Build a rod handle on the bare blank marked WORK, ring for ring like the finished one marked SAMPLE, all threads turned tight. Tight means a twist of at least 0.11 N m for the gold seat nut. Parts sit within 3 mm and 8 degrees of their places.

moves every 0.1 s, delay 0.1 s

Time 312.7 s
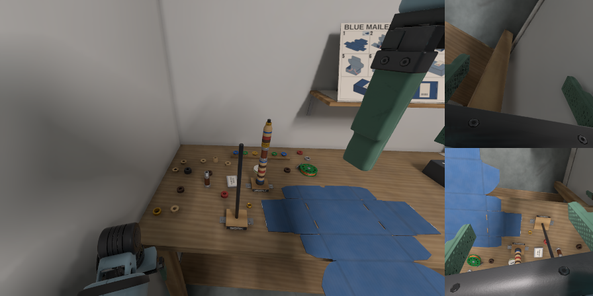C531 R541521286500600500403500474110e610484256 L440651311500600500403500474110e454622240 E484531

hold
B499499500
B498495500
B496490500
B493486500
B491481500
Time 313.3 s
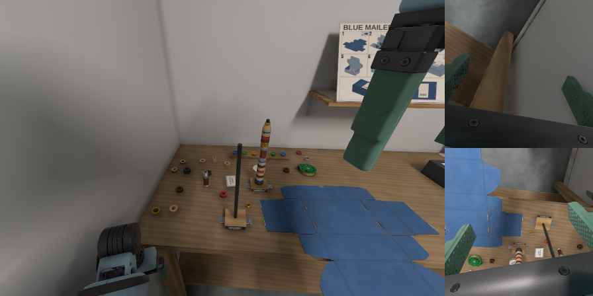C531 R541521286500600500403500474110e610484256 L440651311500600500403500474110e455622239 E484531

B489477500
B487474500
B486471500
B485468500
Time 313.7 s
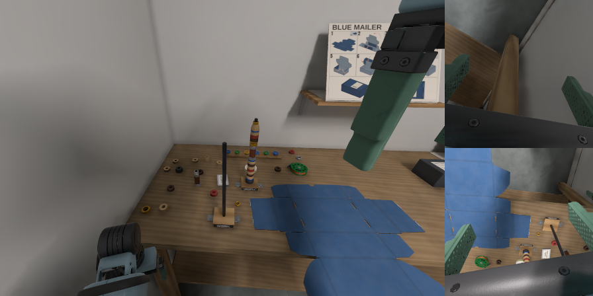C531 R541521286500600500403500474110e610484256 L440651311500600500403500474110e454622239 E484531

B484465500
B483464500
B482463500
B482463500
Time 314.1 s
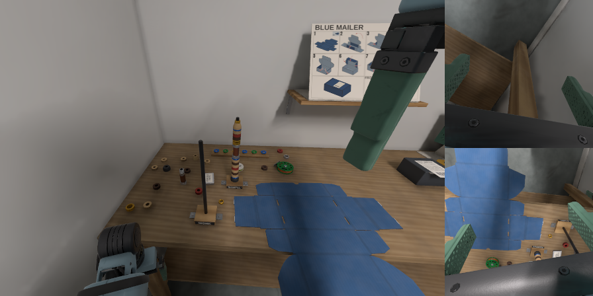C531 R541521286500600500403500474110e612484255 L440651311500600500403500474110e457622239 E484531

B482463500
B483464500
B483465500
B484468500
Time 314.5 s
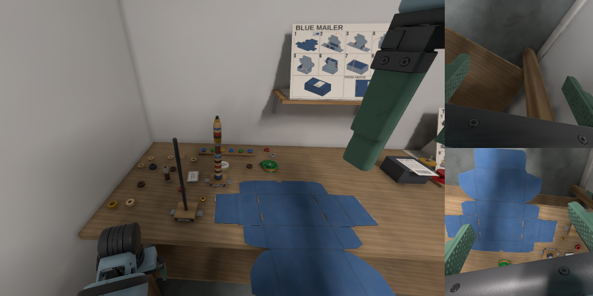C531 R541521286500600500403500474110e610484256 L440651311500600500403500474110e454622240 E484531

B486471500
B488474500
B489477500
B491481500
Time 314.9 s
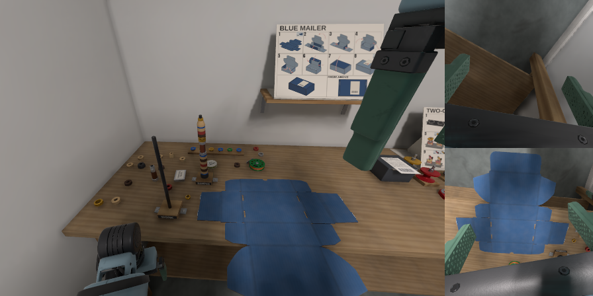C531 R541521286500600500403500474110e609484256 L440651311500600500403500474110e454622240 E484531

B493485500
B495490500
B498495500
hold
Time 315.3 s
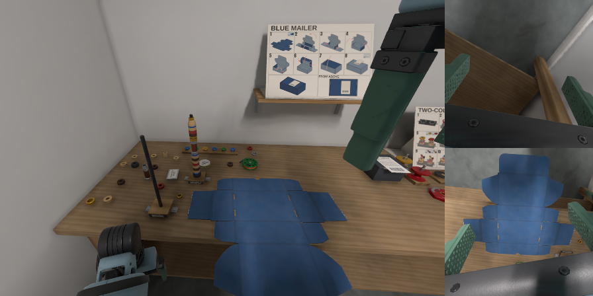C531 R541521286500600500403500474110e609484256 L439651311500600500403500474110e454622240 E484531

hold
hold
hold
hold
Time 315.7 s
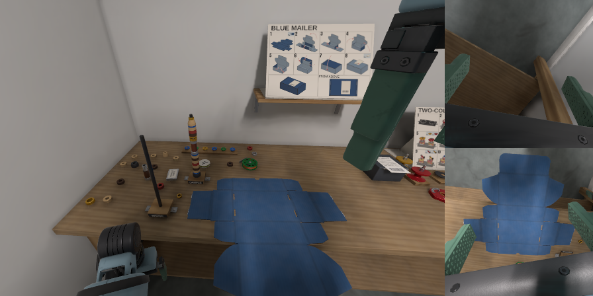C531 R541521286500600500403500474110e610484256 L440651311500600500403500474110e455622239 E484531

hold
hold
R505509506494504506487 L503490512508506500488e490502499
R511519513486509514474 L505477523516512502476e485503499
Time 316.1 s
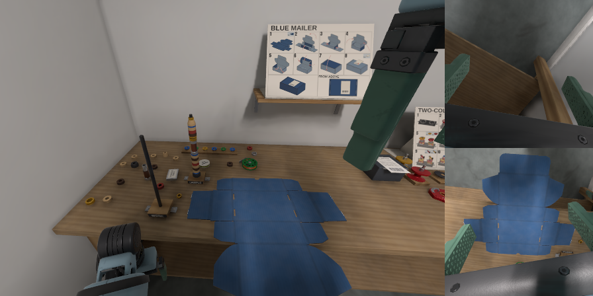C531 R541521286499600499403499475109e610484256 L440651312500600502403501475110e454622240 E484531

R516530519479513521500 L505459530521518507500
R516538521474516526483 L505444532525521513478
R508539518471518528500 L502435528526521519500
R497535513471519528487 L499433520524520523488
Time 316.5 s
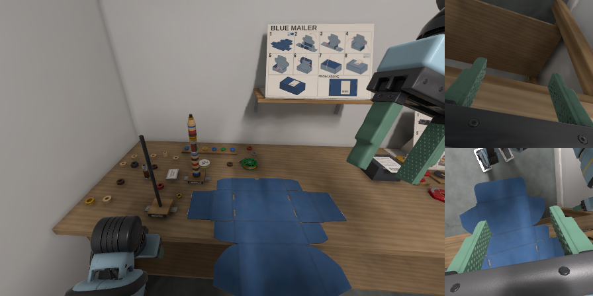C531 R547535295463588471408461502071e624502264 L442631324492593536401490502074e448623240 E484531

R489529511471520526500 L497430514522519526500
R486524512471522524487 L496431509520518530488
R487522515470523522500 L496436504517519534500
R488521518469524520500 L496445500513519536500
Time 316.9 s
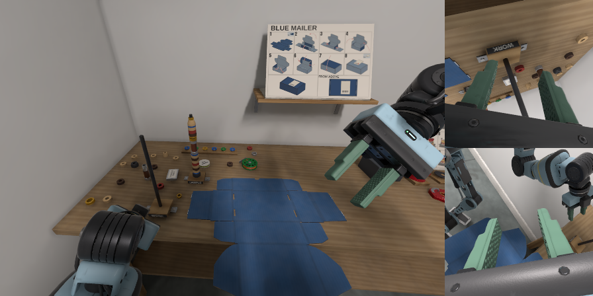C531 R543547300423548458436441550045e636529267 L441601330473568568417447520049e437621244 E484531

R489519523468526518500 L496458498509519538500
R491517528469527517500 L497471497505519539500
R492515536471529516500 L496485496499518539500
R494511545473531514500 L493495496496516539500
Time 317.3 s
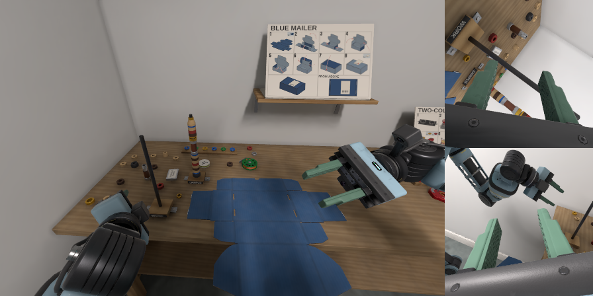C531 R539555312402507480478463591045e640550263 L440584328464540584468410529049e419616247 E484531

R495502552478532512500 L489504498493515537500
R496492556484532510500 L486511499490513534500
R498488549490527506500 L485512499490510527500
R501485534495519502500e499490506 L487510500491507519500
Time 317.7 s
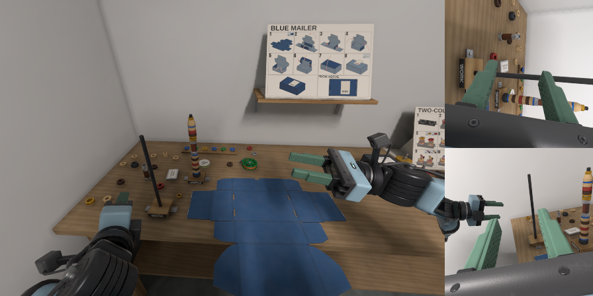C531 R537556331403490521522491597045e641559261 L436586328463531588519410540049e401610244 E484531

R502483525499513501500e499485507 L489508500492505514500
R502483522500512500500e499489507 L489508500493504512500e484489496
R502483522500512500500e498498506 L489508500493504512500
R502483520500511501500 L488507501493504513500
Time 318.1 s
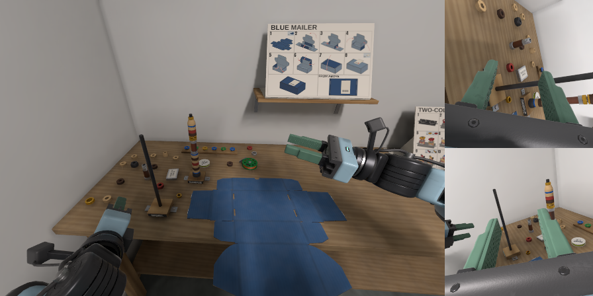C531 R538548345411490545546497589045e640555264 L430590328462532587546425547049e392605242 E484531

R504483518500511501500 L487509501492504512500
R506480516500511500500 L485507502492504511500
R506479515500511500500 L484507502491504512500
R506478515501511500500 L484507502490505512500
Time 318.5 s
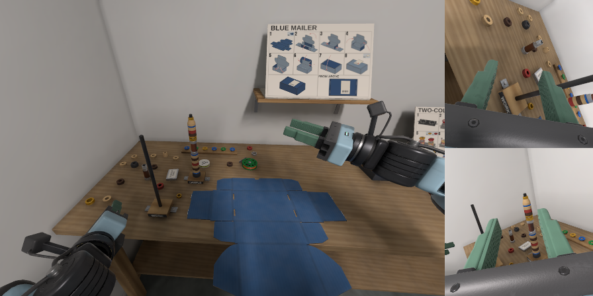C531 R540540352420489559560498580045e639555266 L424594328462535585562441552049e386600240 E484531

R507479515501510500500 L484507502490505511500
R511473516500513500500e497499507 L479508503487506513500
R520458519498521500500e494502512 L467511507479511519500
R527452518496526499500 L462509510473519521500
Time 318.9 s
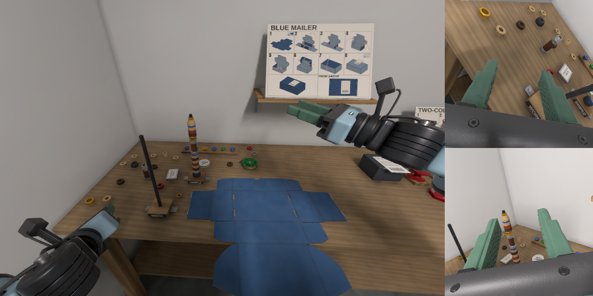C531 R544529359433489573574498567045e638552269 L415597329461543582577466554049e380594238 E484531

R530458511492527499500 L471503511473527517500
R526478503486524498500 L489498509478530510500
R512506496479518496500 L510492506488528504500
R494531492476511493500 L520492503496521500500
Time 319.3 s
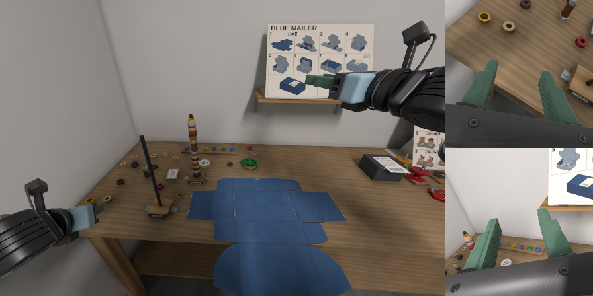C531 R556516363463505593593504537045e634553277 L406598334480563575597500526049e369579235 E484531

R473548491477502491500 L514496501499511499500
R457554490479495491500
R451555488482491492500
R450552484484489492500
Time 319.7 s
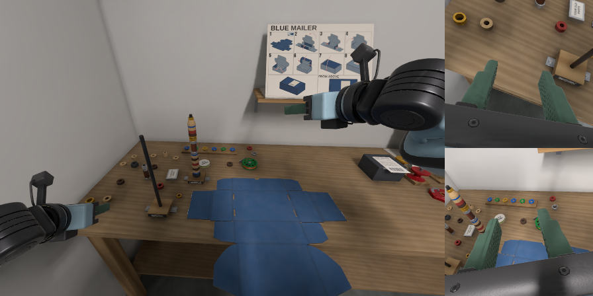C531 R542537359466539585593504535045e624556290 L411596334491564576599500511049e368576234 E484531

R451549479485488491500
R456543477487489491500
R466533480491491492500
R478522485494494495500
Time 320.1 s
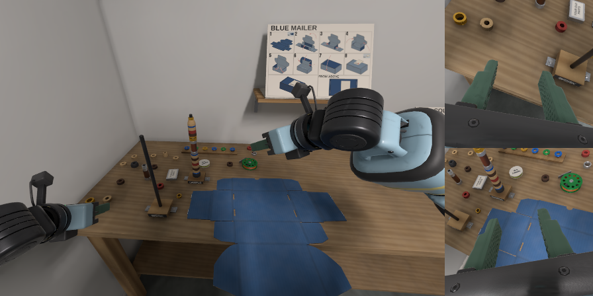C531 R522557350460560569587501550045e612561300 L411596334491564576599500511049e368576234 E484531

R490510493497497498500
R498503498
hold
hold
E503505
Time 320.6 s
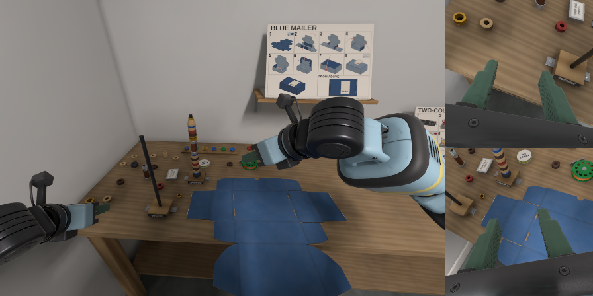C531 R518561347459564565585500553045e608562303 L411596334491564576599500511049e368576234 E484531

E514525
E529551
E538568
E535562
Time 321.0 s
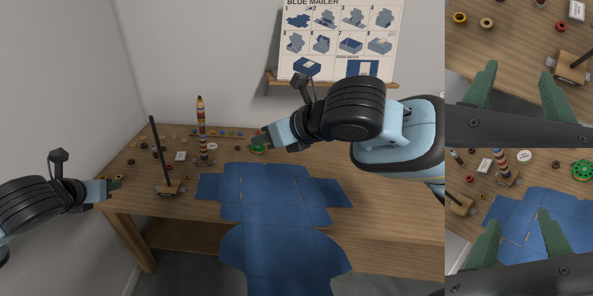C538 R526559347464564568588500547045e613560296 L419594341497564576600500504049e368574245 E488538

E522540
hold
hold
hold
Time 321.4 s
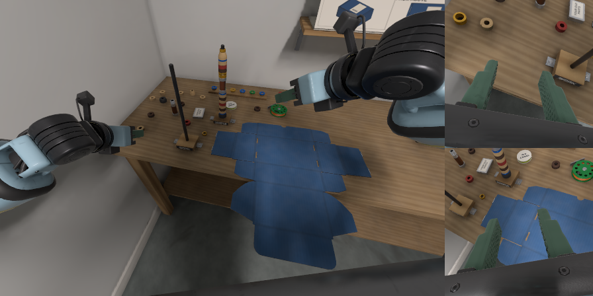C548 R537556345471564571592500538045e619557286 L430591350504564576600500494049e370571259 E494549

hold
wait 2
R500503500 L500502500
R500510501499500500500e500508501 L500510500e500510500
R500518501e499518503 L500519500499500500500e500520501
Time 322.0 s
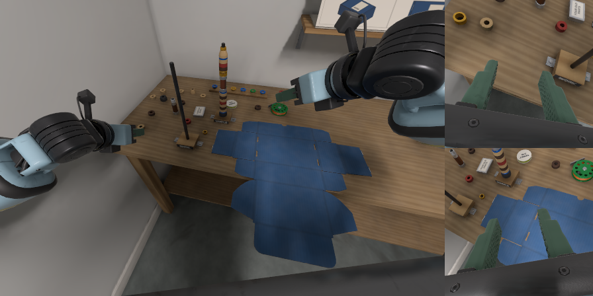C549 R537556345471564571592500538045e619557286 L430591350504564576600500494049e370570259 E494549

R500522500e499523504 L500523500e500524502
R500518500e499522504 L500518501e499523502
R500512500e499517504 L500512500501500500500e499518501
R499504499501500500500 L500503500e500509501
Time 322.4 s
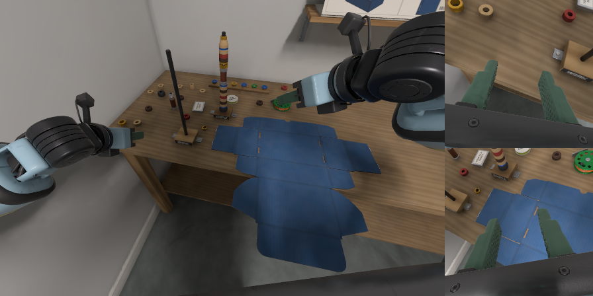C549 R538556343471565570593500538045e619558285 L430592348504565576600500494049e371572257 E494549

hold
R500499500
L500501500
hold
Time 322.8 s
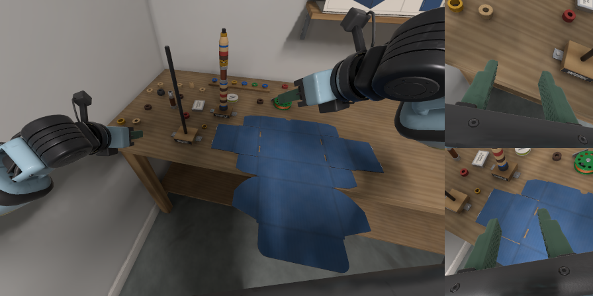C549 R537555342471564571593500538045e619557285 L430590347505565576600500494049e371572257 E494549

L499501503
L493504518500499500500
L485508534500498500500
L481510543500497500500
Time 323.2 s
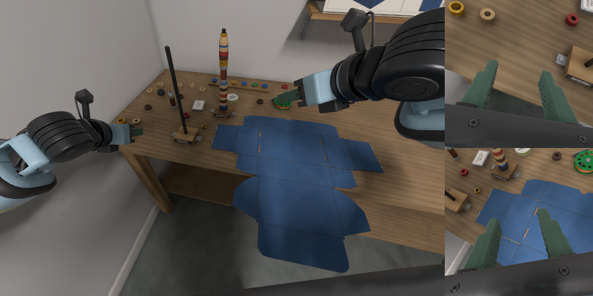C549 R538555342471564571593500538045e619557285 L428591353504565576600500495049e371572258 E494549

L480510546501497500500
L480510546501497500500
L479511546500496500500
L480511545500497500500
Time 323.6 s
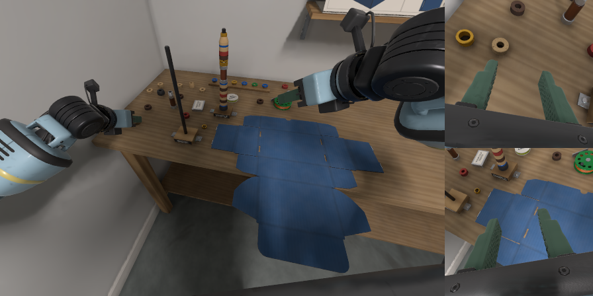C549 R538555342471564571593500538045e619557285 L419596372500564577600500500049e377573265 E494549

L483509540501497500500
L490505523
L497502507
R500500499
